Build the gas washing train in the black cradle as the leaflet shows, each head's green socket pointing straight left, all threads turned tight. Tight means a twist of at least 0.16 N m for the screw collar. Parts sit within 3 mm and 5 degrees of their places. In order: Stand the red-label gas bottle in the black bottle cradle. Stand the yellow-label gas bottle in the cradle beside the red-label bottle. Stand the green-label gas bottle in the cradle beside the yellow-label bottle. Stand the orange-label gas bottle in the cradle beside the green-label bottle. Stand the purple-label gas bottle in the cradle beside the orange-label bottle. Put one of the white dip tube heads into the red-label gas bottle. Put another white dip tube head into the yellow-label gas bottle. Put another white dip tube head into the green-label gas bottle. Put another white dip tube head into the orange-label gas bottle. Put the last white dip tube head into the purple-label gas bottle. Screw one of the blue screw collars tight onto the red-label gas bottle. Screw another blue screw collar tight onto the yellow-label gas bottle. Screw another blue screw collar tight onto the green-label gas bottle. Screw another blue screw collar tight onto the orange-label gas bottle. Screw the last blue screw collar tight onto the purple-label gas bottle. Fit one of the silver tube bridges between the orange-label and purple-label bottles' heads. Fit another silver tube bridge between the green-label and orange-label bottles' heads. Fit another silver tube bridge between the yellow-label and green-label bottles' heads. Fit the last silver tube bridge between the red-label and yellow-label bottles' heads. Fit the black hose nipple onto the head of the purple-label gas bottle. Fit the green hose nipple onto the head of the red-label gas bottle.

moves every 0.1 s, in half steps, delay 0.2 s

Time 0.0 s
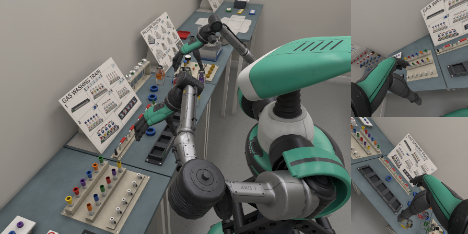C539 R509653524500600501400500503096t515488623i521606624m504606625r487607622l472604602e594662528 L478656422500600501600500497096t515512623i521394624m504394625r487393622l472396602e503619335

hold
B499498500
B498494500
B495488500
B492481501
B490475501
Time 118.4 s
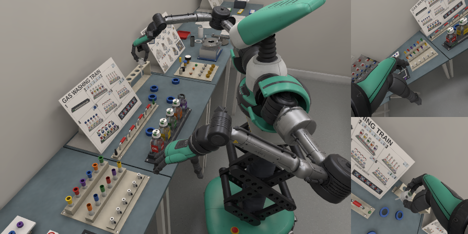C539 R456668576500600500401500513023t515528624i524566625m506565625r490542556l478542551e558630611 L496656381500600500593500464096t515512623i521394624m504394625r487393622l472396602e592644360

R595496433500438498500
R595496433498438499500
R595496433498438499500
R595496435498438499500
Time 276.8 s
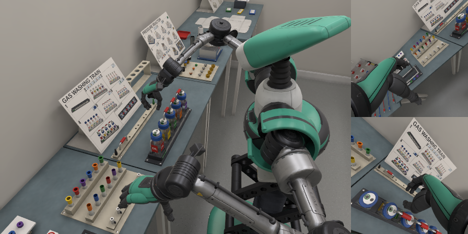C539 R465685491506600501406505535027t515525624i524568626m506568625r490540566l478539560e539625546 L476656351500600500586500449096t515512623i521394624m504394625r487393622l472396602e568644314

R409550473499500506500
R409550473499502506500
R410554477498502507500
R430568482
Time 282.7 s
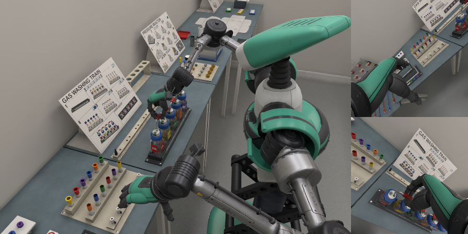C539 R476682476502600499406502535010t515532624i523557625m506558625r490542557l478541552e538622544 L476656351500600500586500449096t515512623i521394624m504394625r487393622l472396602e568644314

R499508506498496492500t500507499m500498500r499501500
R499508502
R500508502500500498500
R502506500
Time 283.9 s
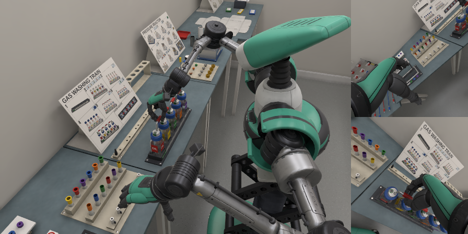C539 R477686477507600497406507533010t515533624i523558625m506558626r490542558l478541552e538624545 L476656351500600500586500449096t515512623i521394624m504394625r487393622l472396602e568644314

R500506500
R500506502t500506498i500498499m500497498
R500506500
R500506500
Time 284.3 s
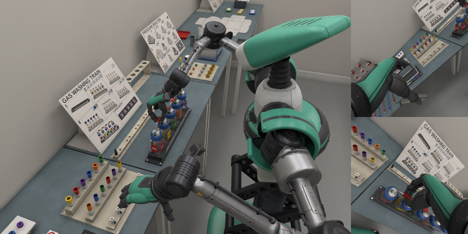C539 R476687477507600497406507533010t515533624i523558625m506558625r490542558l478541552e538624545 L476656351500600500586500449096t515512623i521394624m504394625r487393622l472396602e568644314

R502506500t500504499i500498500m500498499
Rt500501500i500499500m500499500
Rt500499500i500501500m500501500
Rt500499500m500501500
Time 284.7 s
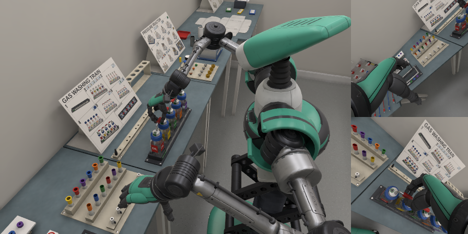C539 R477688477507600497406507533011t515532624i524558625m507558625r490542558l478541552e537625545 L476656351500600500586500449096t515512623i521394624m504394625r487393622l472396602e568644314

Rt500498500i500502500m500502500
Rt500497500i500503500m500503500
Rt500495500i500507500m500507500r500499502l500499501
Rt500497500r500498503l500499504
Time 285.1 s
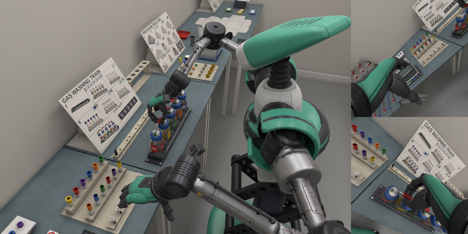C539 R477688477507600497406507533015t515530624i524560625m507560625r490542558l478541552e537625545 L476656351500600500586500449096t515512623i521394624m504394625r487393622l472396602e568644314

Rr500498504
Ri500502500r501498504
R500500500l500500502
Rr500500502
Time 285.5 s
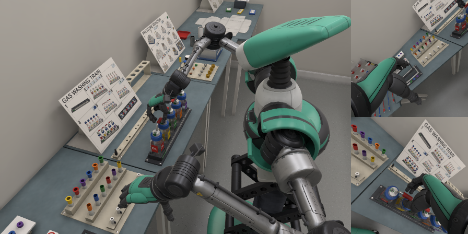C539 R477688477507600497406507533024t515527624i524566625m507566625r490540562l478540556e538625545 L476656351500600500586500449096t515512623i521394624m504394625r487393622l472396602e568644314

Rr500501503l501499503
hold
Rl501500501
Rt500499500m500501500l500500501
R499490494t500494500i500506500m500506500
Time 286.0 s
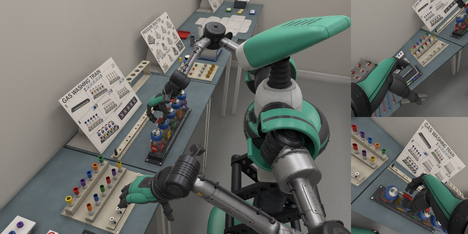C539 R477688477507600497406507533025t515527624i524567625m507567625r490540566l479539559e537625545 L476656351500600500586500449096t515512623i521394624m504394625r487393622l472396602e568644314

R497474486501500504500t500492500i500509500m500509500e495484487
R492468467502502508500e485474473
R489474447505504511500i500504500
R489496449504504509500
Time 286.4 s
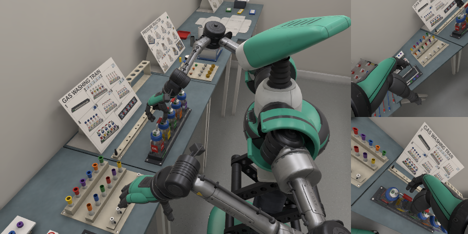C539 R476685474504600498406505534039t515520624i524574625m507574625r490540566l479539560e536622543 L476656351500600500586500449096t515512623i521394624m504394625r487393622l472396602e568644314

R493518471
R499524494500500502500
R500514502
hold
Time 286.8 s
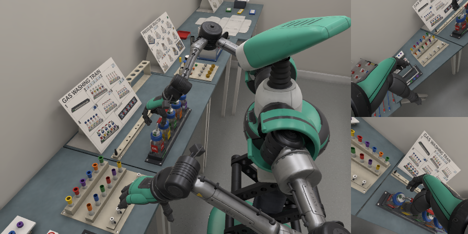C539 R474686468500600500406500535041t515519624i524575625m507576625r490540566l479539560e531622537 L476657351500600500586500449096t515512623i521394624m504394625r487393622l472396602e568644314

hold
hold
hold
hold
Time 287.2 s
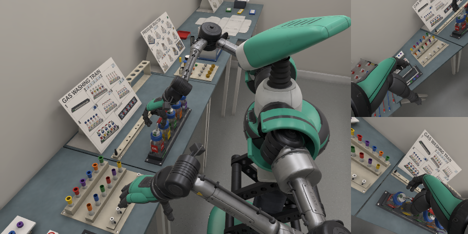C539 R474687468500600500406500535041t515519624i524575625m507576625r490540566l479539560e531622537 L476656351500600500586500449096t515512623i521394624m504394625r487393622l472396602e568644314

R500502502
R499520502
R496538501
R496548501500502500500
R496544501
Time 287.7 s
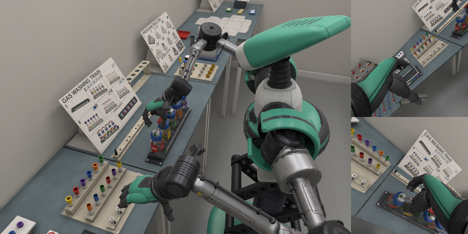C539 R474689468500600500406500535041t515519624i524575625m507576625r490540566l479539560e531624537 L476656351500600500586500449096t515512623i521394624m504394625r487393622l472396602e568644314

R498528500
hold
hold
Rr499500503
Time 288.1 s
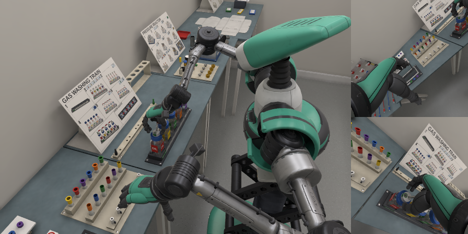C539 R473696468500600500407500536041t515519624i524575625m507576625r490540564l479539560e529627536 L476656351500600500586500449096t515512623i521394624m504394625r487393622l472396602e568644314

hold
hold
Rt500505500i500495500m500495500r500500502
hold
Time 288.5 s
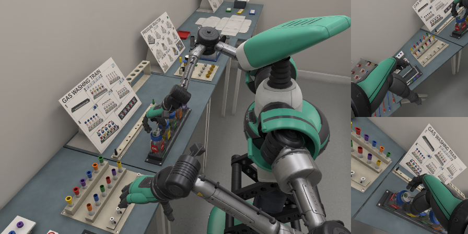C539 R473696468500600500407500536042t515519624i524575625m507576625r490540564l478539560e529627536 L476656351500600500586500449096t515512623i521394624m504394625r487393622l472396602e568644314

Ri500495500m500495500
Rt500504500i500495500m500495500
Rt500499500i500495500m500495500
Ri500495500m500495500
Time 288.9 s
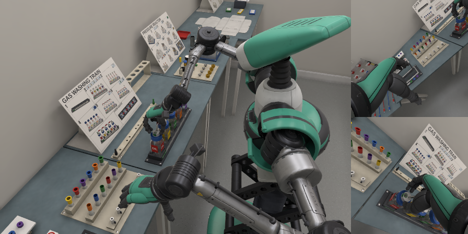C539 R473696468500600500407500536032t515523624i524570625m507570625r490540564l478539560e529627536 L476656351500600500586500449096t515512623i521394624m504394625r487393622l472396602e568644314

Ri500495500m500495500
Ri500495500m500495500
Ri500495500m500495500
Rt501502500i500499500m500499500
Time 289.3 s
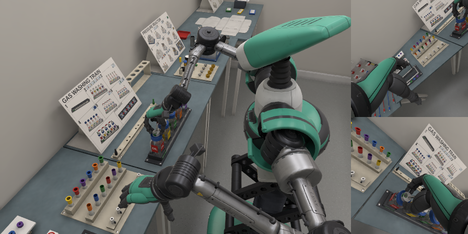C539 R473696468500600500407500536027t515522624i524564625m507564625r490540564l478539560e529627536 L476656351500600500586500449096t515512623i521394624m504394625r487393622l472396602e568644314

Rt501508499i499498499m499498499r500500501l501500499
Rt501514497i499496498m499496497r500501498l501500497
Rt501515497i499493498m499493497r500500497
R502504501r500500497
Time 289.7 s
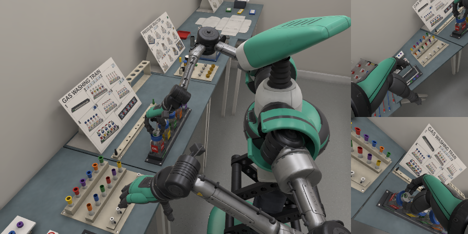C539 R473696468500600500407500536025t515523624i524563625m506563626r490540564l479539560e529627536 L476656351500600500586500449096t515512623i521394624m504394625r487393622l472396602e568644314

R502502501500494500500t501514497i499492498m500493498r500500497l501500498
R502502501500486500500l501500498e508492508
R500502500500486500500t500507499i499496499m500496499r500500499l500500499
R500502500500492500500t499500500i500501500m499500500r500500502l500500501
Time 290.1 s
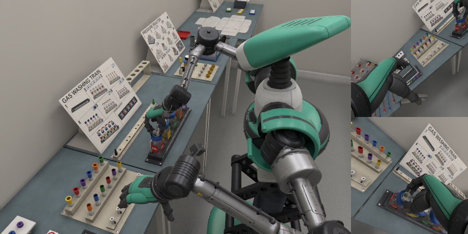C539 R473696468500600500406500533023t515525624i524563625m506562625r490541560l479540556e530626537 L476656351500600500586500449096t515512623i521394624m504394625r487393622l472396602e568644314

Rt500499500m500501500r500500502
Rt500499500i500502500m500502500
Rt500498500i500502500m500503500
Rt500498500i500503500m500503500
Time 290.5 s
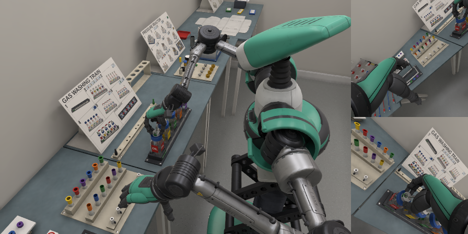C539 R473696468500600500404500529026t514523624i524564625m505563625r490540561l479540557e531626537 L476656351500600500586500449096t515512623i521394624m504394625r487393622l472396602e568644314

Rt500493500i500509500m500510500r500500502l500500501
Rt501496500r500500503l500500502
Rt501499500m501507500r500499504
Rr500499505
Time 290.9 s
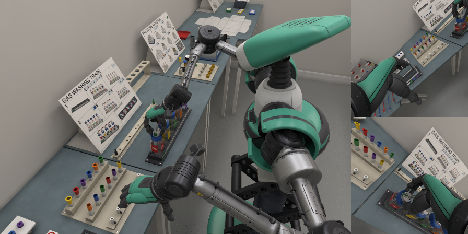C539 R473696468500600500404500529036t514519624i524570625m506570625r490540561l479540557e531626537 L476656351500600500586500449096t515512623i521394624m504394625r487393622l472396602e568644314

Rr500500504l500500501
Rr500500505
Ri499501500
Rr499501505
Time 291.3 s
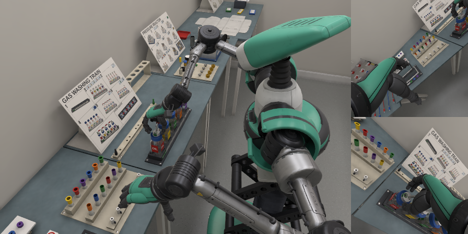C539 R473696468500600500404499529040t515519624i524574625m506574625r490540564l478540559e531626537 L476656351500600500586500449096t515512623i521394624m504394625r487393622l472396602e568644314

hold
hold
R500508502r500501504
R500506500t500502500i500498500m500498500r500501502
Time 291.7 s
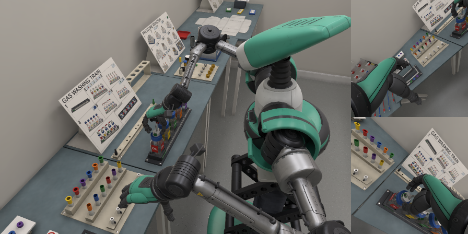C539 R473695468499600501404499529040t515519624i523575625m506574625r490540566l478540559e531626537 L476656351500600500586500449096t515512623i521394624m504394625r487393622l472396602e568644314

R493486498498502499500t500505500i500495500m500495500r500500501
R480466495498506499500t500505500m500495500r501500500
R447466484498514500500t500505500i500495500m500495500r500500499
R415486474500520500500t500504500i500496500m500496500r500500499
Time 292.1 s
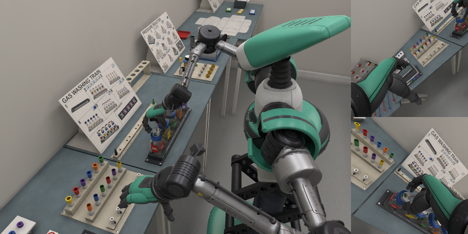C539 R473694468500600500404500530034t515522624i523571625m506571625r490540567l478540559e530625536 L476656351500600500586500449096t515512623i521394624m504394625r487393622l472396602e568644314

R394506472500524500500t500503499i500498499m500498499e453514419
R388514478500526500500t500511497i500494498m500494498r500500498l501500498e456522414
R386516495499526502500t499500500i500499500m500499500r501500500l501500500e463526418
R389520511499526502500t500505499i500497500m500497499r500500499l501500499
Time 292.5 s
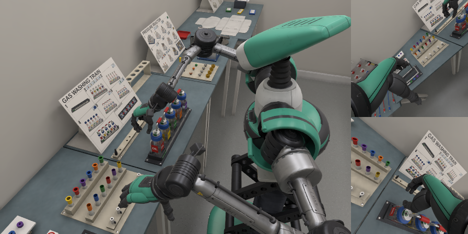C539 R455692463501600500409501543025t515527624i523567625m506567625r490540566l478540559e522627522 L476656351500600500586500449096t515512623i521394624m504394625r487393622l472396602e568644314

R394528522499524502500t501509498i499495500m500495499r500500497l500500498
R407546525500524502500t500497501i500501501m500502501r500500501l500500501
R436572518500518502500
R467592510500512502500t499492502r500500502l500500502
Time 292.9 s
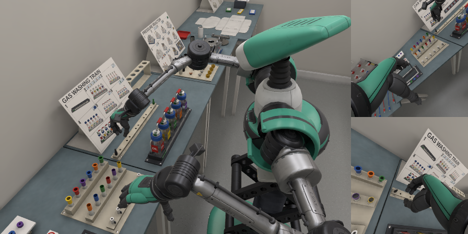C539 R434697465501600499418502557011t516535622i523562625m506562624r490540564l479540557e517636506 L476656351500600500586500449096t515512623i521394624m504394625r487393622l472396602e568644314

R491588504500506502500e499566478
R499566502e501556489
R500534502500502502500e501534498
Re500512498
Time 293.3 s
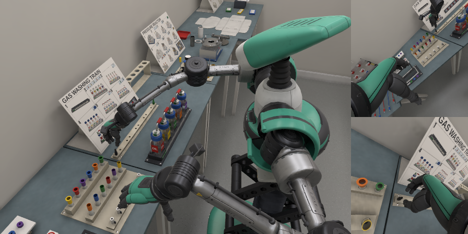C539 R427713467501600499423501564023t515528624i523566626m506566625r490540566l479539559e516648499 L476656351500600500586500449096t515512623i521394624m504394625r487393622l472396602e568644314

R500502500
R500500500
hold
hold
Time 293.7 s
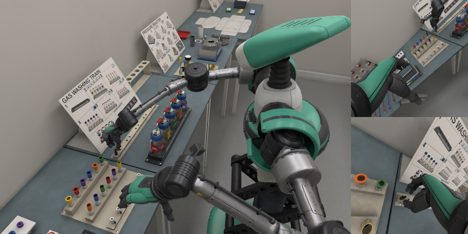C539 R427716467500600500423501564023t515528624i523566626m506566625r490540566l479539559e516650499 L476656351500600500586500449096t515512623i521394624m504394625r487393622l472396602e568644314

R500516500500500502500t500501500i500498500m500499500
R501534498t501505499i500496499m500497499r500500498l500500499e502530493
R501546498t500502500i500498500m500497500r499500500l500499500e506542490
R502540500t500503499i500498499m500499499e505540488
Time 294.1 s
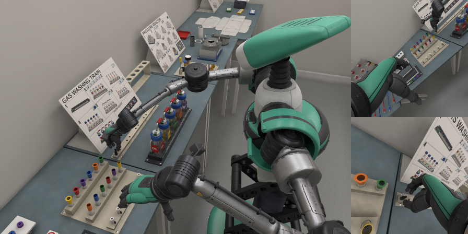C539 R427719467500600500423500564021t515529624i523564626m506565625r490540566l479540559e516652498 L476656351500600500586500449096t515512623i521394624m504394625r487393622l472396602e568644314

R500524500t500503500i500498500m500499500r500501498l501500498e504524493
R500510500t500499500i500499500r500500501l501500500
Rt500502500i500499500m500498500r500500499l500501499
Rt500499500i500499500m500499500r500500502l500500502
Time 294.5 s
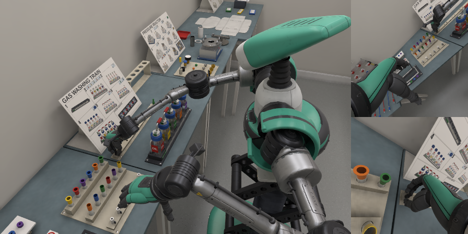C539 R427725467500600500423500564015t515532624i523562625m506563625r490540564l479539558e517658497 L476656351500600500586500449096t515512623i521394624m504394625r487393622l472396602e568644314

Rt500503500i500495500m500496500r500500501l500500501
hold
Rt500503501i500495500m500496501
Rt500503501i500495500m500496501
Rt500503500i500495500m500495500
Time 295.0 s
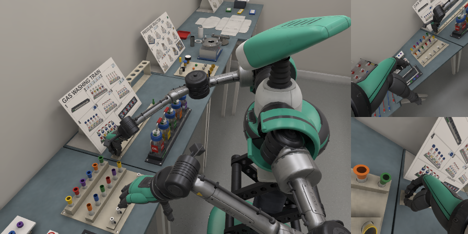C539 R427725467499600500423500564010t515534624i523558625m506560625r490540566l479539559e517658497 L476656351500600500586500449096t515512623i521394624m504394625r487393622l472396602e568644314

Rt500500499i500499500m500494500
Rt500504499i500498499m500498499
Rt500508498i499497499m500498498r500500498l500500498
Rt500508498m500499498r500500497
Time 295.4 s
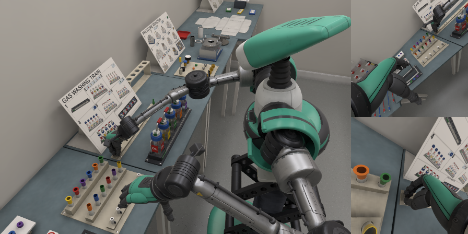C539 R427724467499600500423500564007t515533625i524555626m507556626r490540566l479539559e517658497 L476656351500600500586500449096t515512623i521394624m504394625r487393622l472396602e568644314

Ri499498499l501500497
Rt501505499r500500497l501501498
Ri500497499m499497499r500501498l501501498
hold
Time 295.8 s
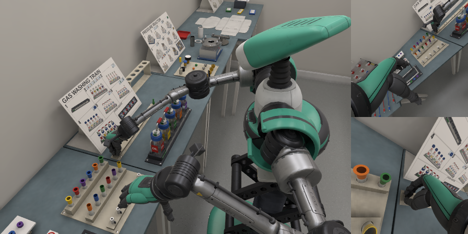C539 R427725467499600500423500564006t515535624i524555626m507557626r490540563l479539557e517658497 L476656351500600500586500449096t515512623i521394624m504394625r487393622l472396602e568644314

hold
hold
R502476501
R505454505e498490525
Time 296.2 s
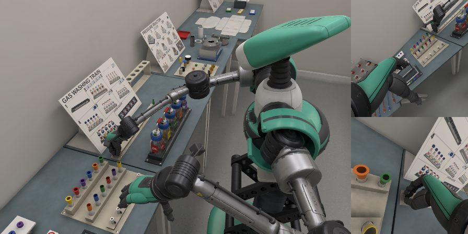C539 R427725467499600500423500564005t515535625i524555626m506557626r490541562l479540556e517658497 L476656351500600500586500449096t515512623i521394624m504394625r487393622l472396602e568644314

R526442529
R552446553
R570448575r500501499l500500499
R580452581t501506499r500501498
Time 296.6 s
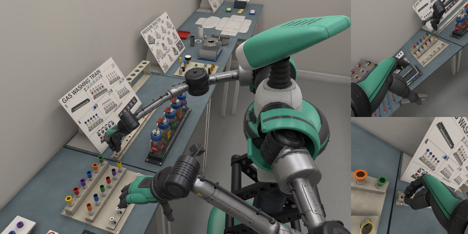C539 R430716470499600500423499564005t515535625i524555626m506557626r490541562l479540556e518655510 L476657351500600500586500449096t515512623i521394624m504394625r487393622l472396602e568644314

R582454583
R582452583i499497499e553474608
R580454583e559470599
R580456583
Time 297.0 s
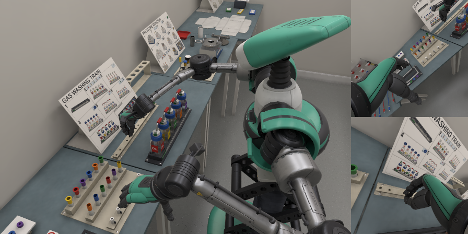C539 R446706486498600500423499564005t515536625i524555626m506557626r490542560l479540555e527651534 L476656351500600500586500449096t515512623i521394624m504394625r487393622l472396602e568644314

R582456583
R582454583
R582454583
R582454583
